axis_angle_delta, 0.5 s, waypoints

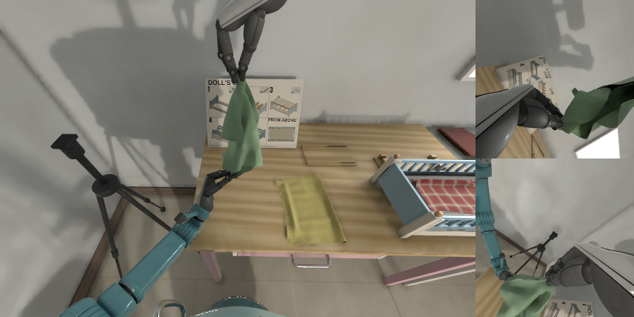R 477 -5 1262, 0 0 -100, 18 98 0, 0, tips 15 46 125, 23 55 127, 2 53 126. L 468 15 956, 18 -87 45, -98 -21 0, 0, tips 15 -46 125, 22 -53 126, 4 -46 124. Base. Head 0 49. Camera 127 0 1420, 66 0 -75, 0 -100 0

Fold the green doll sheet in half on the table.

right position: 0.0 -4.6 -2.2; rotation: 0.70 0.16 -0.70 16.0; thumb: 0.4 3.2 -1.6; index: -0.4 -2.4 -1.1; middle: 0.2 -1.1 -0.7
left position: 0.3 3.0 3.5; rotation: 0.98 0.19 -0.03 16.8; thumb: 0.5 -3.9 -2.1; index: -0.3 2.6 -1.4; middle: 0.1 1.1 -0.7
base: 0.0 -0.1 0.0
